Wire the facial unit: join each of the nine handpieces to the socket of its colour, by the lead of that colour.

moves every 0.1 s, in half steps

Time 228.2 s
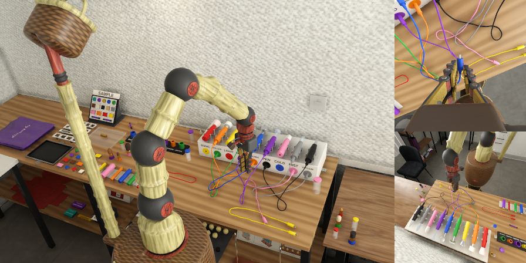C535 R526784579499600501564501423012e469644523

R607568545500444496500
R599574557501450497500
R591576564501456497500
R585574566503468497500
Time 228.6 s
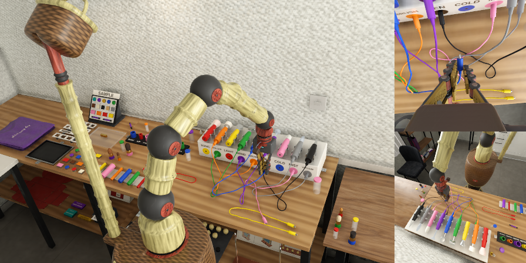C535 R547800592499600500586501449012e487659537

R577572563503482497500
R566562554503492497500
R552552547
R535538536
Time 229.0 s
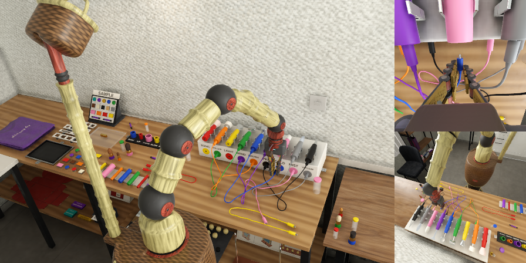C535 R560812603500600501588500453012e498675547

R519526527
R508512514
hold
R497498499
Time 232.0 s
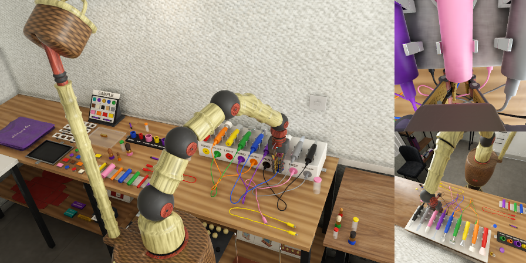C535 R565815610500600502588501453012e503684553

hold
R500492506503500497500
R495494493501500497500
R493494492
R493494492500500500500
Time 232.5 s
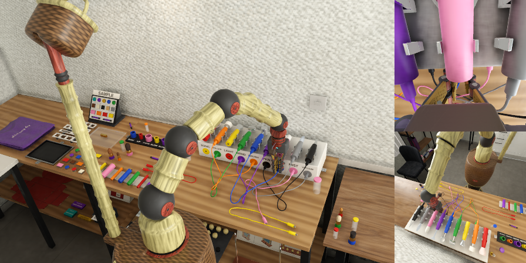C535 R565816610501600502588500453012e502682552

R493494492
hold
hold
R497494497500500500500
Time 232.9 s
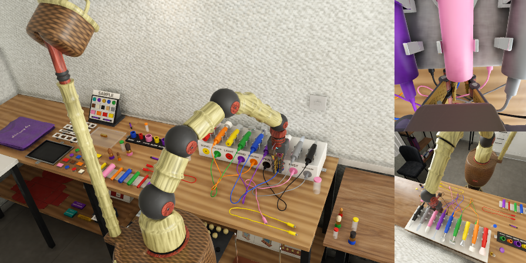C535 R565816610501600502588500453012e502682552

hold
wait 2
R496494495500500500510
hold
hold
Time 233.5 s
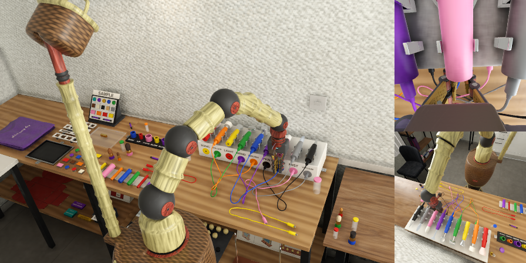C535 R565816610501600502588500453012e502682552

hold
hold
hold
hold
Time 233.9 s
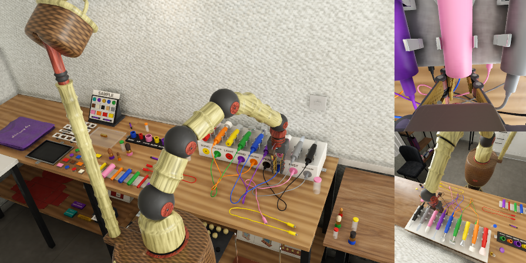C535 R564815609501600502588500453023e502682552

hold
R497490497
R491468488498500501500
R488438479498504501500
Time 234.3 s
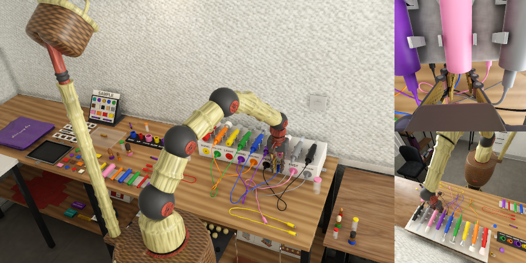C535 R564812608501600501588500453023e501680551

R487404471500518500500
R482392460500538500500
R478400448498560501500
R473426435499576503500
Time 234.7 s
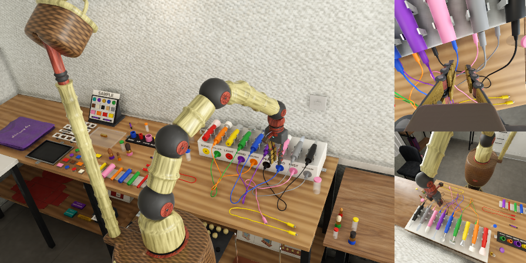C535 R560792599502600501569500427023e494665542

R470454428499582503500
R469476424499582503500
R469490424497582503500
R470494426499582503500
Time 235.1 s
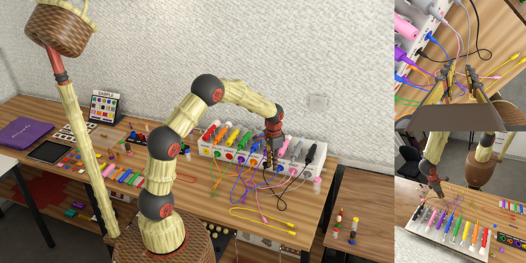C535 R554788584501600501516501401023e488656533

R471496425498582501500
R470496426498582501500
R470496426498582501500
R470496426498582501500
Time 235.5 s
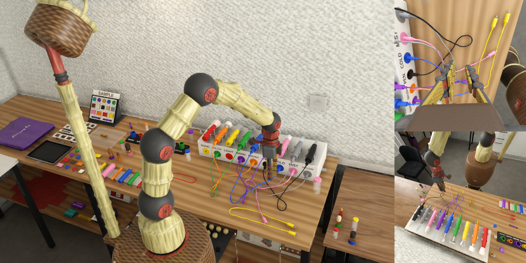C535 R548787568501600501457501410023e483650524

R468498422497582503500
R467500418499580503500
R464510411498578501500
R465520415498570501500
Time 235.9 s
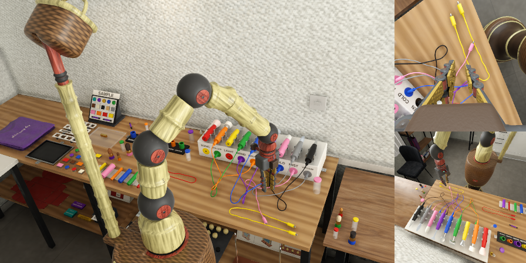C535 R541789551500600501415500447023e478646515

R473528435498552501500
R482528460498532501500
R492514484497514499500
R496502495
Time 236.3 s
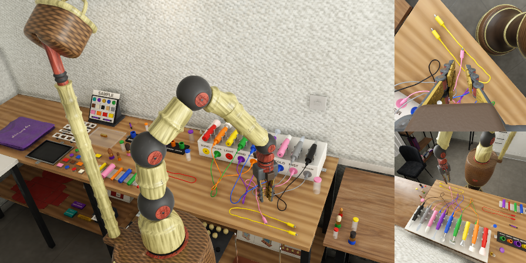C535 R538794544500600500406500466023e478646512

R496496500498500501500
hold
hold
R497514499500502500500
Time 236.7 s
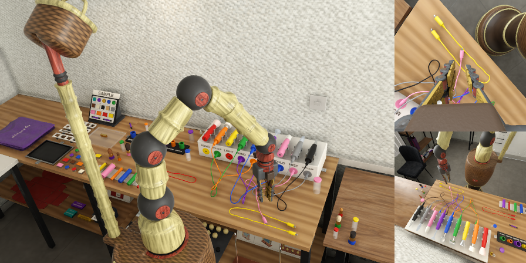C535 R538794544499600500406499466023e478646512

R496534500499508498500
R493560498501514497500
R493574498501518497500
R493578498502516499500
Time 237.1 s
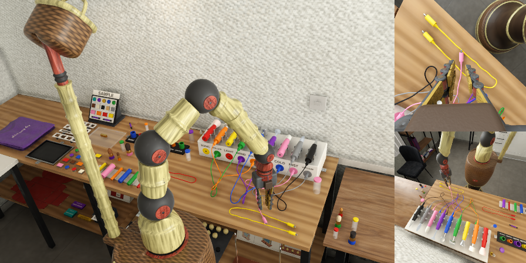C535 R537808543500600500403500476023e484651516

R496574500
R495562498
R495550498499500498500
R497534499
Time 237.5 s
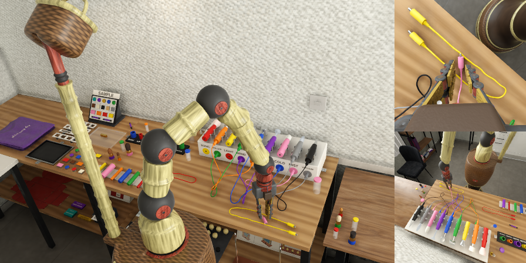C535 R537821543500600500402500478023e492660520

R497524499
R497510499
R497502499
hold
hold
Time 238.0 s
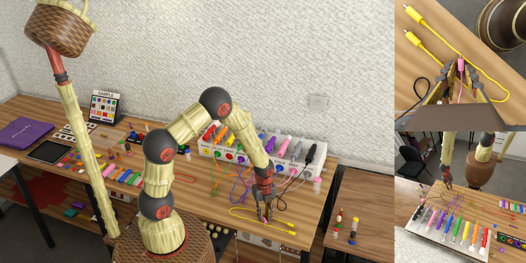C535 R537824543500600500402500478023e494662521

R496496500502500499477
hold
hold
hold
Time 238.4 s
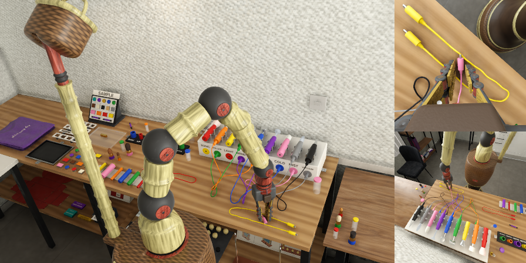C535 R537824544500600501402501478023e493662521

hold
hold
hold
hold
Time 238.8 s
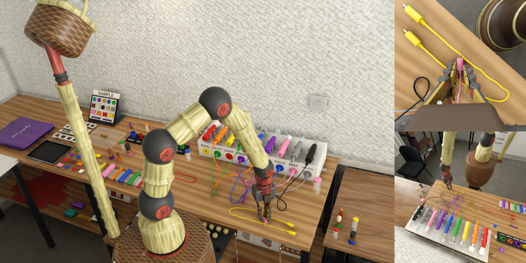C535 R537824544500600501402500478013e494662521

R498476501
R497452503500498500500
R500416511500484500500
R501394519500466500500
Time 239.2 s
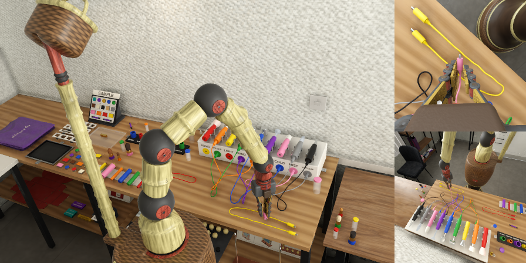C535 R537815544501600501403501474013e488656519

R503384525500444500500
R504388526500430500500
R504396526500424500500
R503406525501422502500
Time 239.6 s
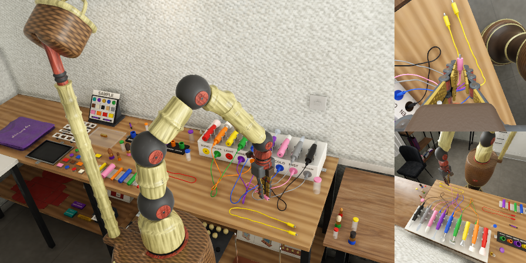C535 R538792550501600501425502434013e476645514

R503414525501422502500
R504416526500422500500
R505420530500422500500
R509426535500422500500
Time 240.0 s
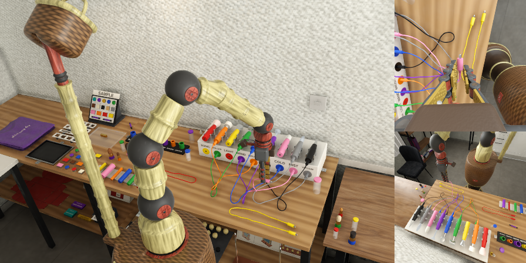C535 R539775555501600501472501404013e469640512

R513438546502422499500
R520452557502424499500
R525476565502424499500
R530500572501422497500
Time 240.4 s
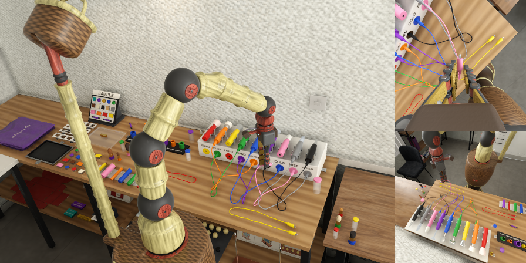C535 R543765567501600502528501404013e471640515

R532524573501422497500
R533542571501424497500
R534558573501424497500
R536568578503428497500
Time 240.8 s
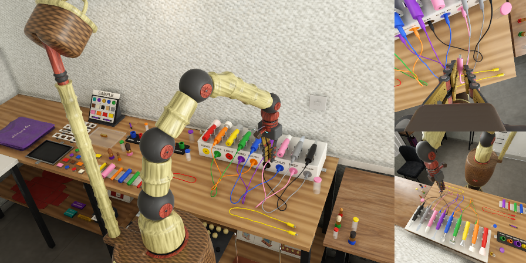C535 R551774583500600501575500434013e481648527

R539574579503448497500
R538572577503472497500
R532562567501488497500
R525548555
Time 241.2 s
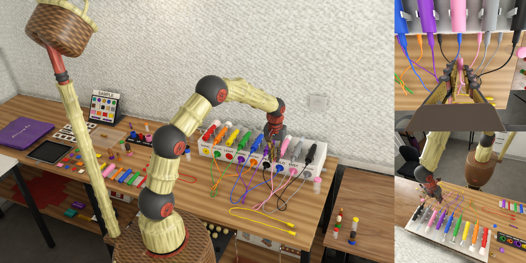C535 R559789599501600501590500456013e492662540

R517534539
R511522524504502499500
R504508511
hold
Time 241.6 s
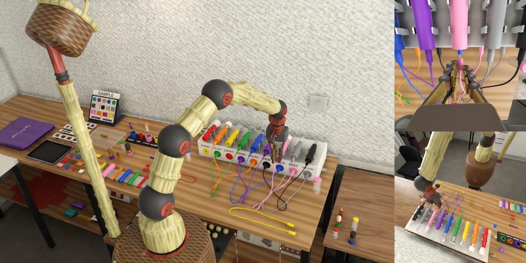C535 R562795605501600502590500456013e496668545

hold
hold
hold
R501496502
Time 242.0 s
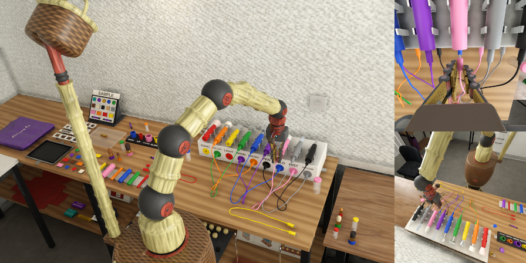C535 R562795605501600503589500455013e496668545

R501496508
R502496510
R502496510
R503494507
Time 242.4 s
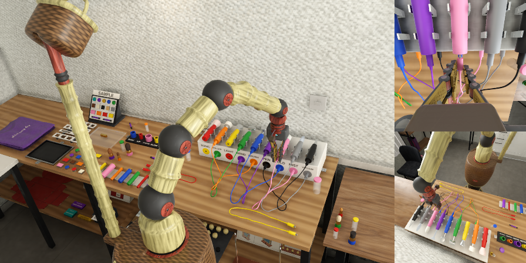C535 R563795608501600503589500455013e496669546

R503494507
R503494507
R504494509502500499500
R505494513503500497500
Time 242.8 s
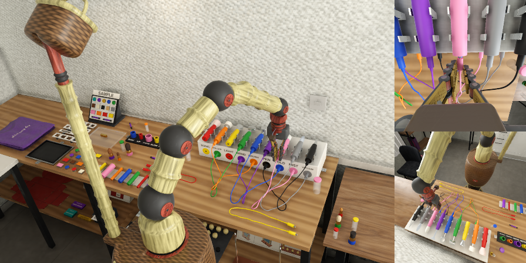C535 R564794608501600502589501455013e497670547

R506494517505500496500
R507494519
R510492520
R510492522505500496500
